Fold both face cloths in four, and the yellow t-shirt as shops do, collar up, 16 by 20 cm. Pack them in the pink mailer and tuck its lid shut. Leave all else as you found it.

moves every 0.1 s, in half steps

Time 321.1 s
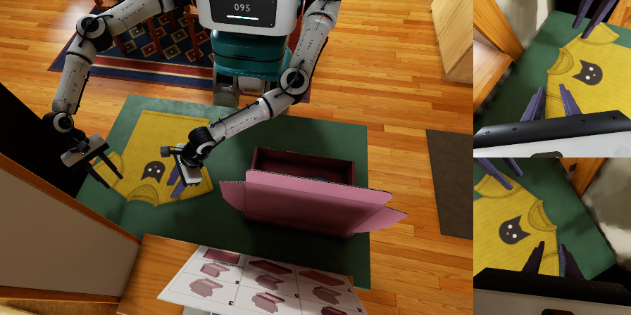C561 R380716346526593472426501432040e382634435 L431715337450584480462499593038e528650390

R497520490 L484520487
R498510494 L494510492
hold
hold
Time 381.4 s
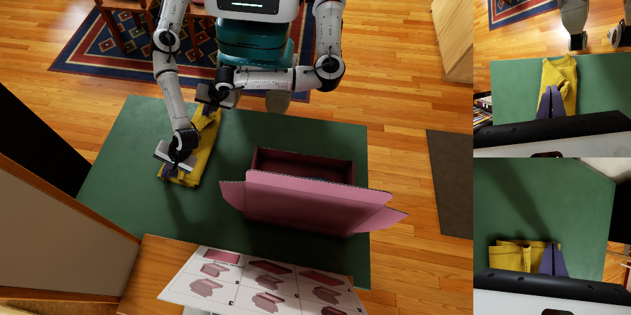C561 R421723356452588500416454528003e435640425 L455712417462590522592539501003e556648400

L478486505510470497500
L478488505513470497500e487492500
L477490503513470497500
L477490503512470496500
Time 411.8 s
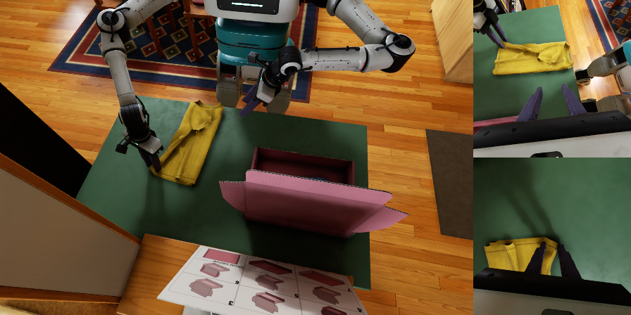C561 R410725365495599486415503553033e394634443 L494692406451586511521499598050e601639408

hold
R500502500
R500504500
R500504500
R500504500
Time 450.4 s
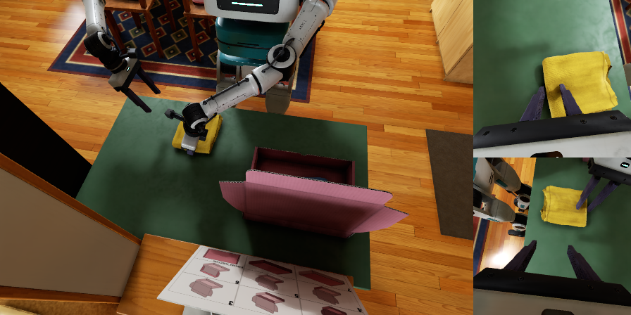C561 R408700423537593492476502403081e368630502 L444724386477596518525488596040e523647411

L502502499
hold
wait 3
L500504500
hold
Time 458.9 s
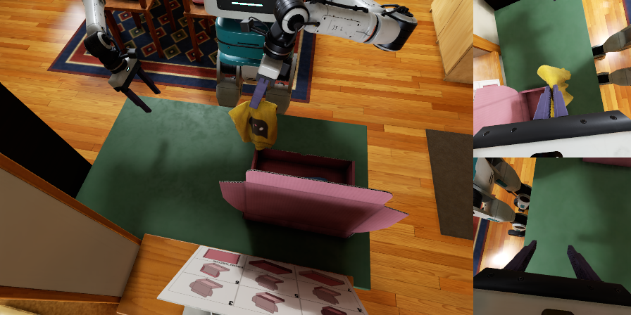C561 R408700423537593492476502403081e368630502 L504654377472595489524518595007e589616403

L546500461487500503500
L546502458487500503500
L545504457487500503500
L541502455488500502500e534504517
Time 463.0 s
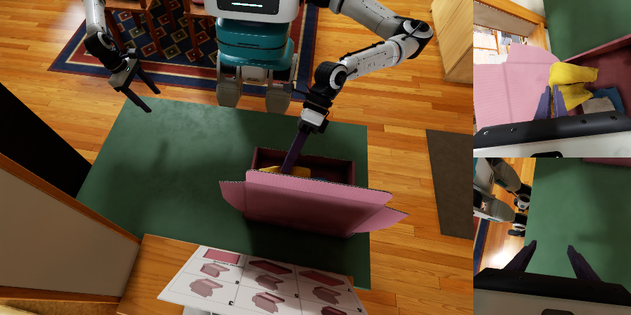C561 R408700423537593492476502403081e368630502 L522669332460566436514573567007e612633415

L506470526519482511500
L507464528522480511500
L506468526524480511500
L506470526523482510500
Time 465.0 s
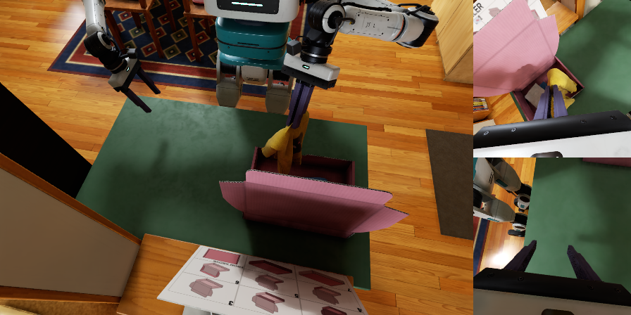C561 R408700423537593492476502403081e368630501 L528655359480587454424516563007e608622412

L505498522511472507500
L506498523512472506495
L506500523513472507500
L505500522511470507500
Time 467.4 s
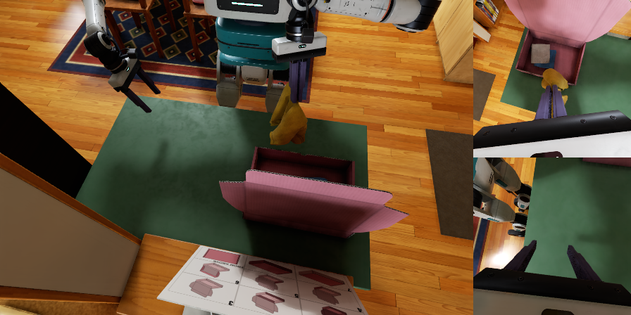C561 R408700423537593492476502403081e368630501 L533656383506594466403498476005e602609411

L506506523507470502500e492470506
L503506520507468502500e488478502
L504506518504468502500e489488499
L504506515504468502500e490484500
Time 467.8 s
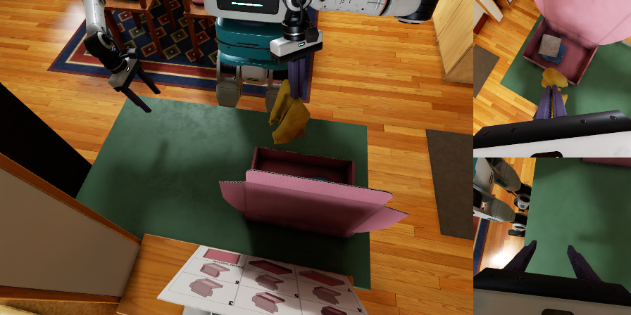C561 R408700423537593492476502403081e368630501 L534657387512595472411497454004e601604412

L502508512504468502500e490478503
L502510509504468502500e487484500
L502512509501468502500
L503516508500468500500
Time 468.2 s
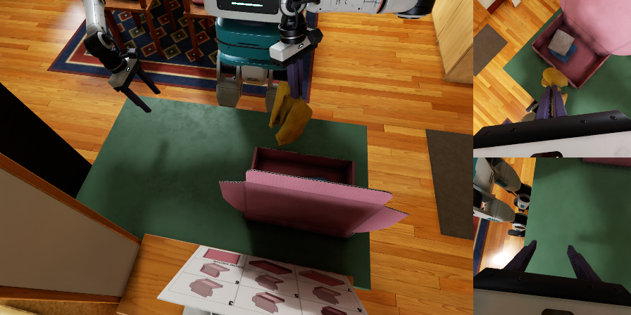C561 R408700423537593492476502403081e368630502 L535659390517596477425497434004e598601412

L502520506502470499500
L501522507503470500500
L501524507501468502500
L501526504501468502500
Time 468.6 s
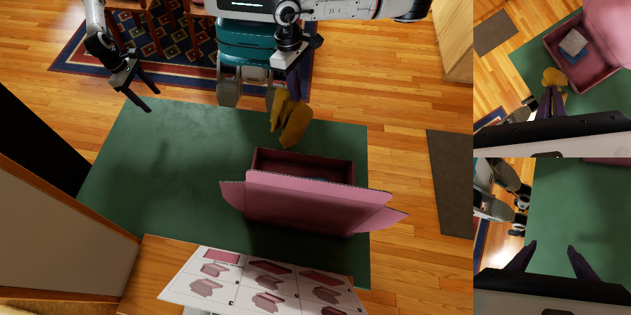C561 R408700423537593492476502403081e368630502 L535664391521596483443498418004e596602410

L501528504503468500500
L501530504502468499500
L501530504500468500500
L500528503500472500500
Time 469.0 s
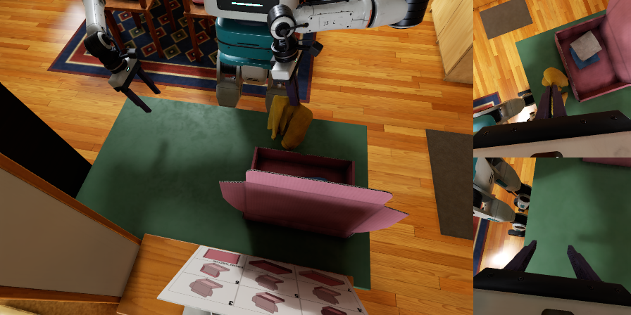C561 R408700423537593492476502403081e368630502 L535670392525596489461499408004e593604408

L501526502501476502500
L500520500501482502500
L500512500500486500500e496498498
hold
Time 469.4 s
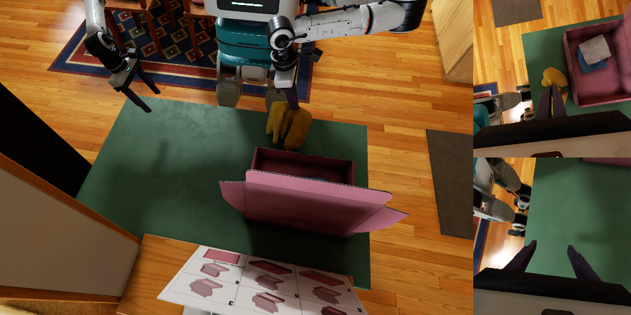C561 R408700423537593492476502403081e368630502 L536675392526596494478500402004e592606407

L500500500
hold
hold
hold
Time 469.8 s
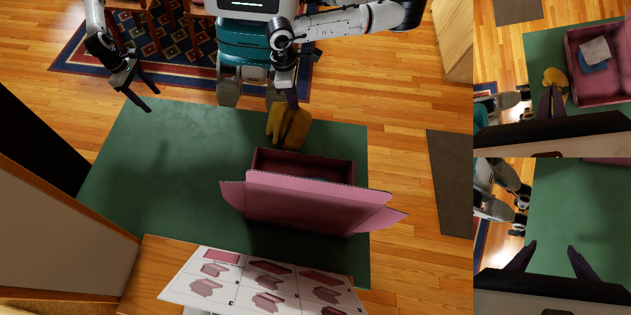C561 R408700423537593492476502403081e368630501 L536675392526596494479500402004e592606407

hold
hold
hold
hold
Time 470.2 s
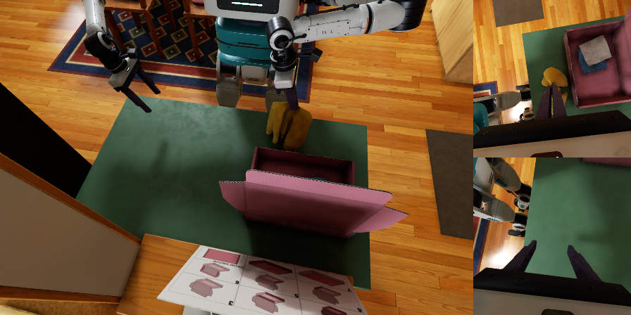C561 R408700423537593492476502403081e368630501 L536675392526596494479500402004e592606407

hold
hold
hold
hold
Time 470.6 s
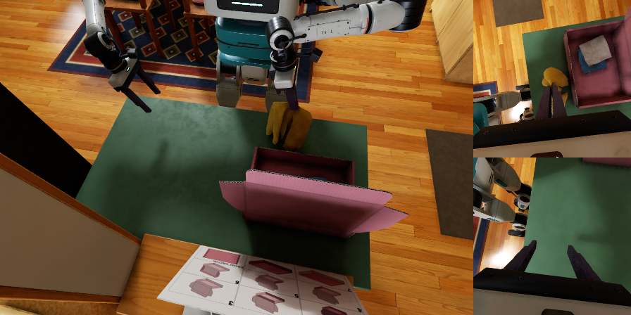C561 R408700423537593492476502403081e368630501 L536675392526596494479500402004e592606407

hold
hold
hold
hold
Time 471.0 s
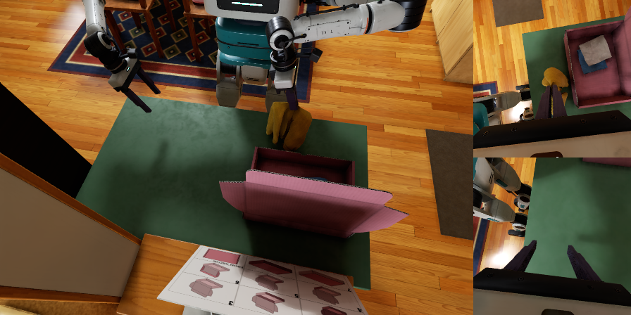C561 R408700423537593492476502403081e368630501 L536675392526596494479500402004e592606407

hold
hold
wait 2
L498504494
L496506485
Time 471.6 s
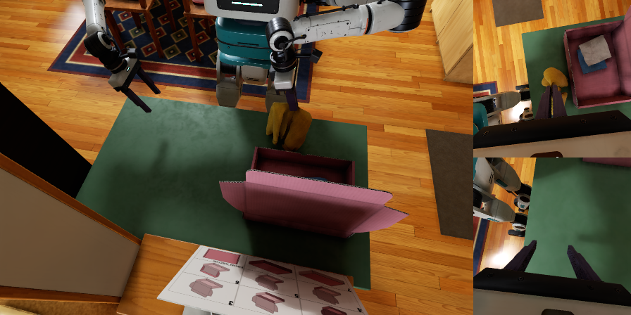C561 R408700423537593492476502403081e368630501 L535676391526596494479500402004e592606407

L494512477
L494516469498500501500
L493518465
L491518463498500501500
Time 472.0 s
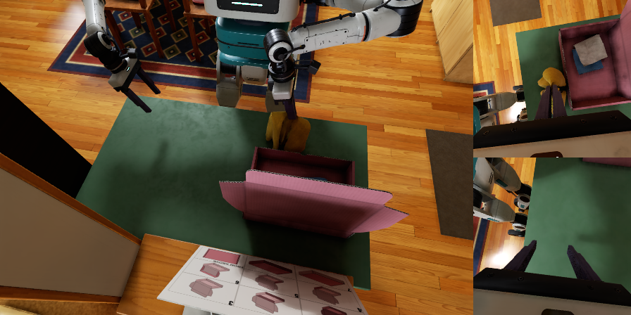C561 R408700423537593492476502403081e368630501 L534679384525597494479500402004e590608405

L491518466
L493518465498500501500
L493520465497500502500
L491520466
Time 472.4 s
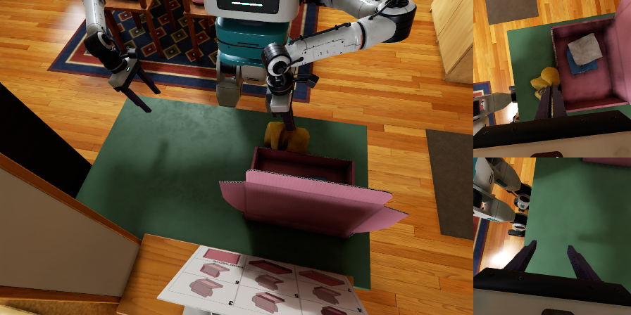C561 R408700423537593492476502403081e368630501 L532684377524597493479498402004e587611404

L492520468496500501500
L492522468
L492522468496500501500
L494524467496500501500e486506496
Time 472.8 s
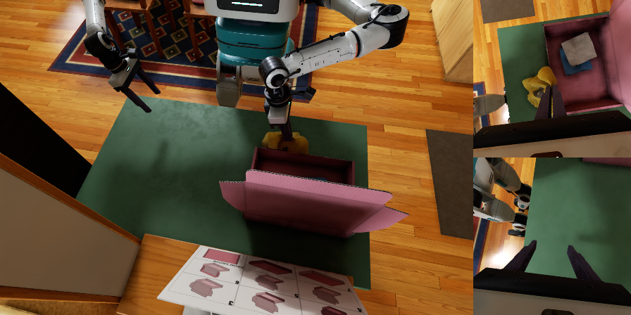C561 R408700423537593492476502403081e368630501 L531688371524597491479496402004e584613402

L493522465494500502500
L491518466494500502500
L493518465493500501500
L494518464491500502500
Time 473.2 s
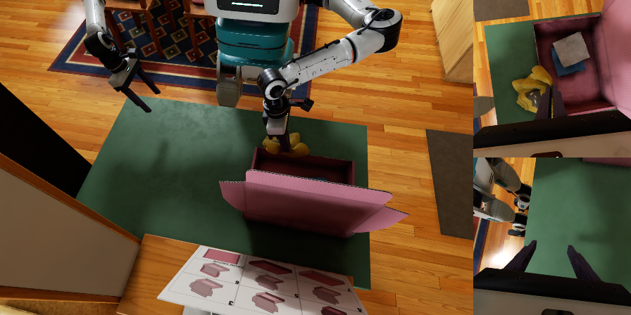C561 R408700423537593492476502403081e368630502 L529693362523596487479492403004e581615401

L491518463491500502500
L490516462491500502500
L490516462490500503500
L492514461490500503500
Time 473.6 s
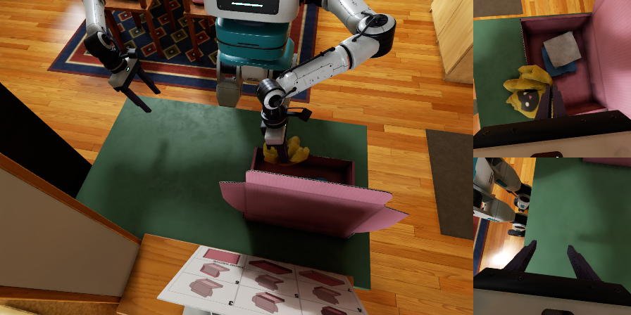C561 R408700423537593492476502403081e368630502 L527697354522596481479485403004e579618400

L491512463490500503500
L492512468491500502500
L496508475493500501500e490502497
L498504484496500501500e494496499
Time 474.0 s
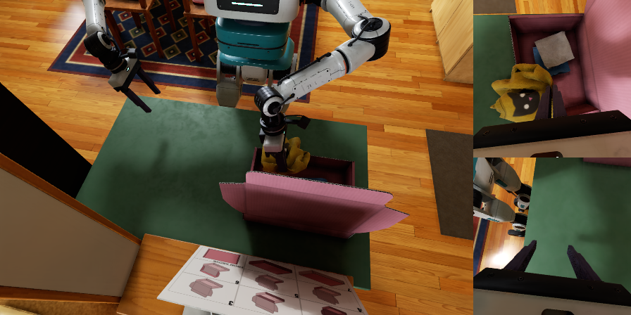C561 R408700423537593492476502403081e368630502 L526699348521595476479480404004e576620399

hold
L499500498498500501500
hold
hold
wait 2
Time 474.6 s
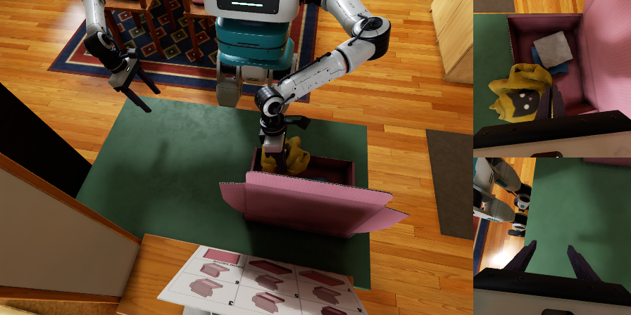C561 R408700423537593492476502403081e368630501 L525699347521595475479479404004e576619399

hold
L499498493
L497496487497500500500
L494496479493500501500
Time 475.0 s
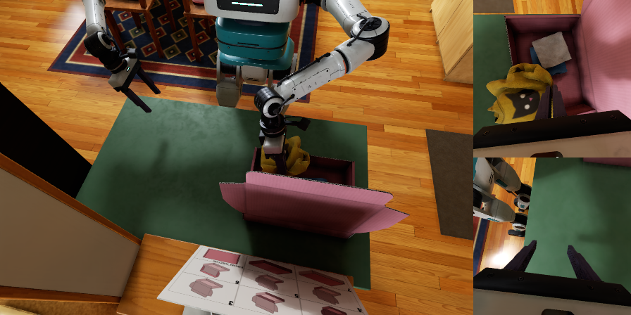C561 R408700423537593492476502403081e368630501 L525698345521594474479478405004e575619399

L492494471491500502500
L493496465490500503500
L491498466488500502500
L492498468488500502500
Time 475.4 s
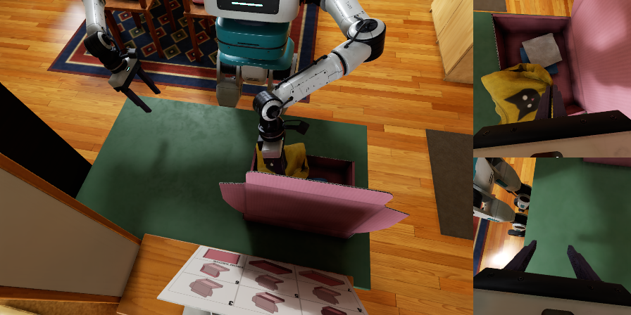C561 R408700423537593492476502403081e368630501 L523697338520592467479471407004e573620399

L491500469491500502500
L492504468491500502500
L492506468491500502500
L492510468491500502500
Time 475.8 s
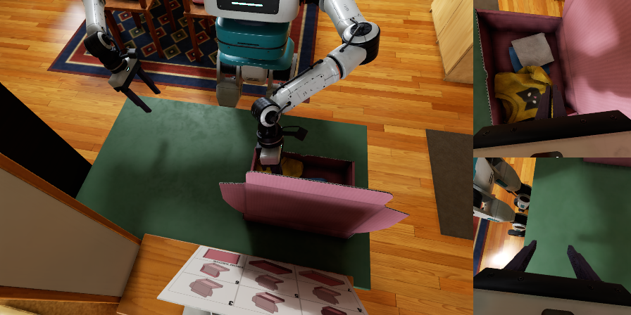C561 R408700423537593492476502403081e368630501 L522698331518590462480465408004e571622398

L491512469491500502500e483506498
L492514471490500503500e489504499
L494514474490500503500
L497518477
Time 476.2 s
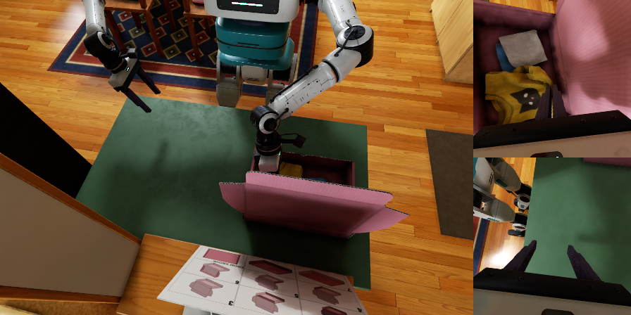C561 R408700423537593492476502403081e368630502 L520701326517588456481460411004e568623398

L497520480496500501500
L495522481494500502500
L495526484494500502500
L496526485496500501500
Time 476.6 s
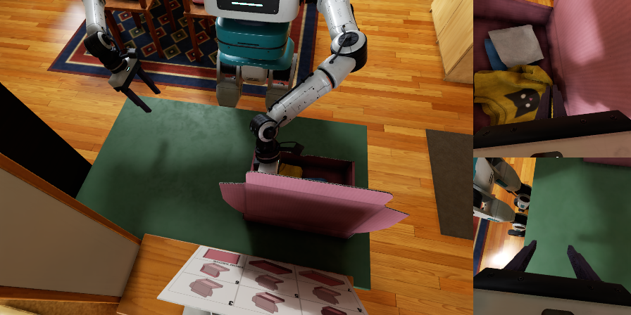C561 R408700423537593492476502403081e368630502 L519707321516587453481456412004e565627398

L497524490496500501500
L498518494
L499510496497502500500
L500506497
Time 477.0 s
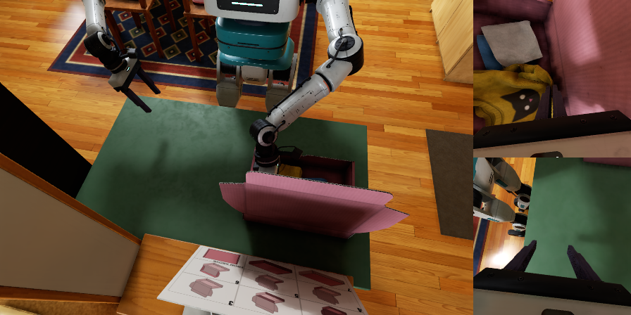C561 R408700423537593492476502403081e368630502 L519710320516586452481455413004e564630398

hold
L500500500
hold
L500500500
L500504497
L503508495498498501500
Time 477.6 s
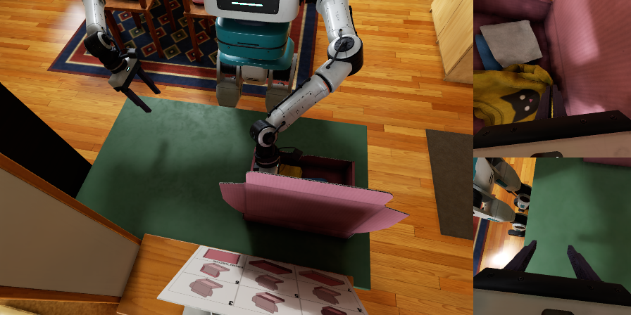C561 R408700423537593492476502403081e368630501 L519711319516586452481455413004e564631398

L505516493497498502500
L507522489494500502500
L507526489
L507526492496500501500
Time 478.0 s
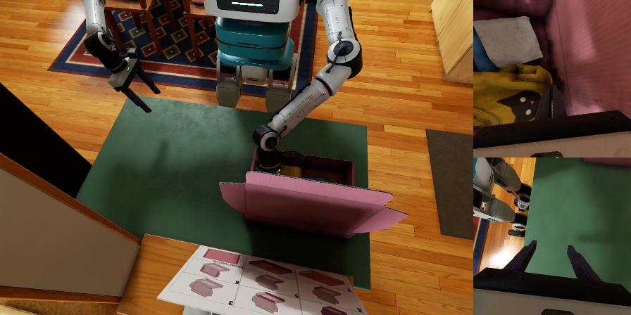C561 R408700423537593492476502403081e368630501 L521716317515585449482452414004e564634398

L505522493496500501500
L506520495
L505518496498500501500e497504500
L502512499
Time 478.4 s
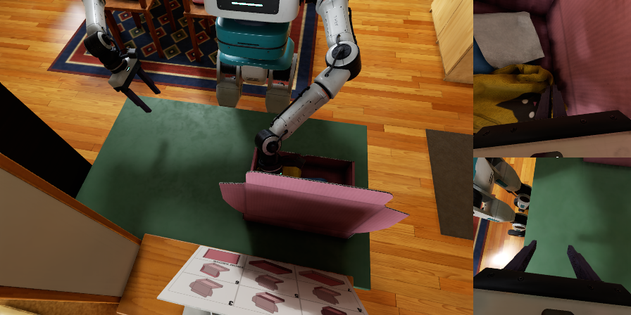C561 R408700423537593492476502403081e368630502 L522720316515584448482450415004e564636398

hold
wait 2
L500500500500500500510
L500500500499500498508
hold
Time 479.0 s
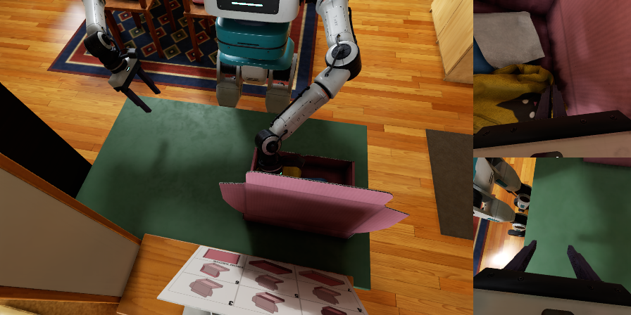C561 R408700423537593492476502403081e368630502 L522720317515584447482450415004e564636398

L498500501500500500514
L498500501500500500500
hold
L500500500
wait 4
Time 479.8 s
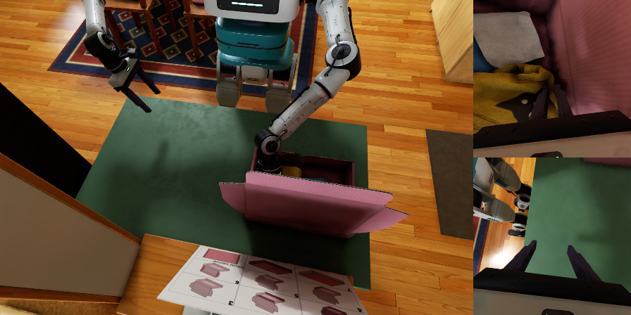C561 R408700423537593492476502403081e368630502 L522720317515584447482450415018e564636398

L501488504
L503476510502500499500
L505460516504500499500
L506448521506502498500
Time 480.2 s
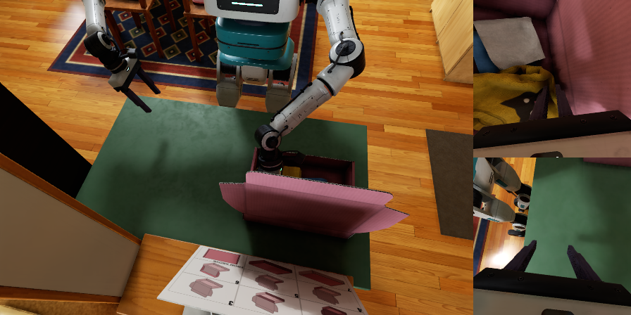C561 R408700423537593492476502403081e368630502 L522715319515584448481451415018e567632398

L506448523508508497500
L506454526510516497500
L502458529512522496500e532464505
L501460530512526496500e531464506
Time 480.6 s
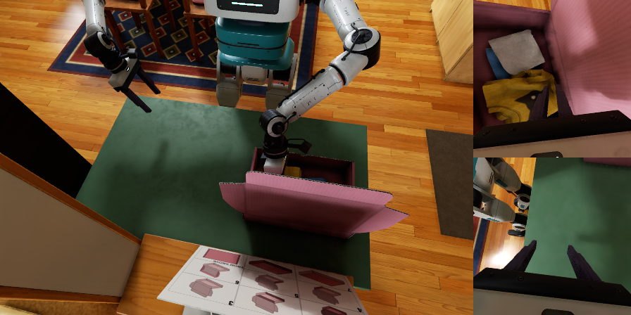C561 R408700423537593492476502403081e368630501 L523705325512587452471457414018e574625398

L498464530512528496500
L498466530513528494500
L497468528513528494500
L497470528515528496500
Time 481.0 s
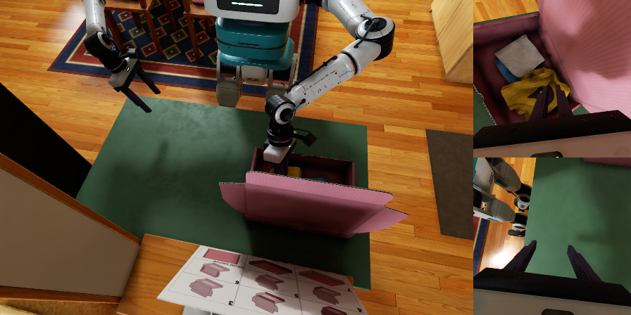C561 R408700423537593492476502403081e368630501 L523697331506591459451466419018e579619400

L498474527515528496500
L500478523512528496500
L502484519512530496500
L502486516512530496500
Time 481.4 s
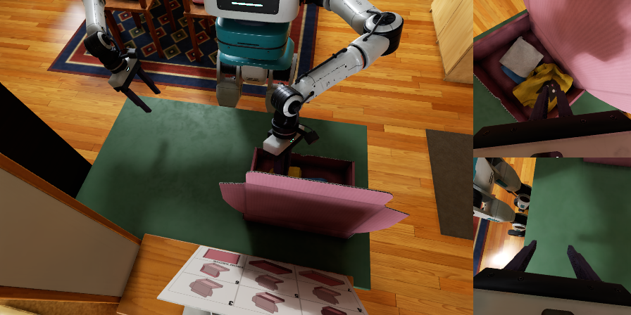C561 R408700423537593492476502403081e368630502 L522692336500594467433476430018e583618401

L503486513512528496500
L504488515512528496500e501490502
L504488515513528497500
L503490513513528497500
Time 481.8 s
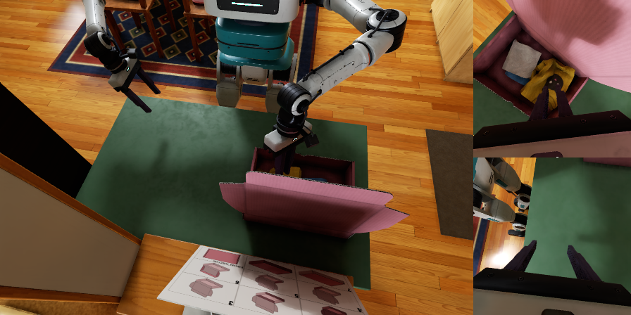C561 R408700423537593492476502403081e368630502 L523689339497597475420483442018e584616402

L503490513512528496500
L501490514512528496500
L503490513512528496500
L503492513512530496500
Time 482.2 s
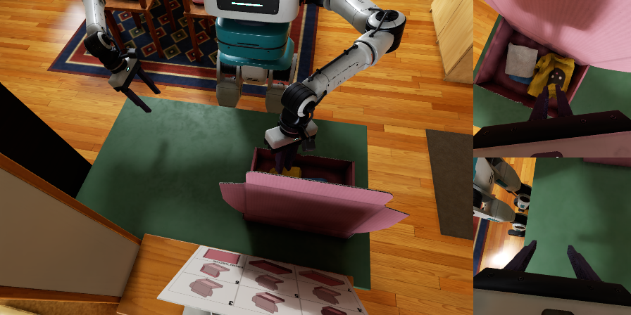C561 R408700423537593492476502403081e368630502 L524687342496599486408490462018e583616401

L502494512512530496500
L502494509512528496500
L502494509510528497500
L502494509512528498500
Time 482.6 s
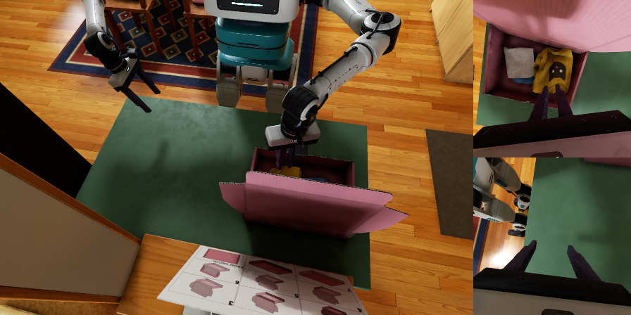C561 R408700423537593492476502403081e368630502 L524685345496600495402495483018e580617400

L502496506512528496500
L501496504512528496500
L499498506510526497500
L502500503509524495500e472496497
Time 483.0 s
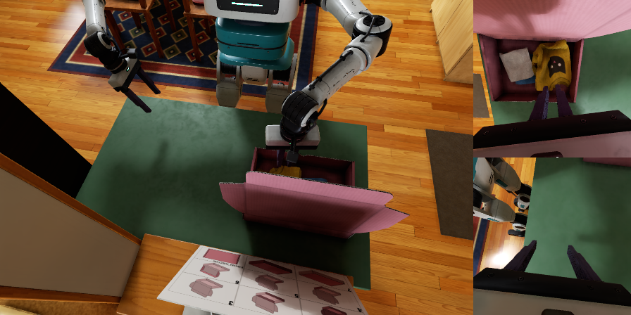C561 R408700423537593492476502403081e368630502 L524684346498600505400498503018e575618399

L501500502508518497500
L499498498504510499500
hold
L500500500500502500500
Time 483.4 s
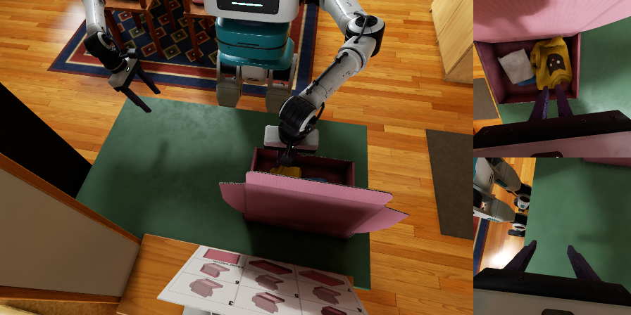C561 R408700423537593492476502403081e368630502 L525684346500600509401499513018e571618399

hold
hold
L502508506499500498503
L504518515497500500500
